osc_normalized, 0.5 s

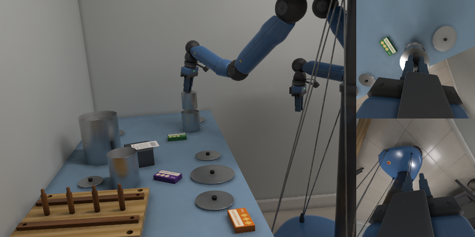R 193 -210 97, 0 0 -100, 5 -100 0, 21. L 687 81 230, 23 1 -97, 5 -100 0, 16. Base. Camera -412 1532 574, 61 -75 -27, -79 -61 -8

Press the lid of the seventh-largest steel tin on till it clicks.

[0.000, 0.000, 0.000, 0.000, 0.000, 0.000, 0.56, 0.004, 0.000, -0.165, 0.000, 0.000, 0.000, 1.00, 0.000, 0.000, 0.000]
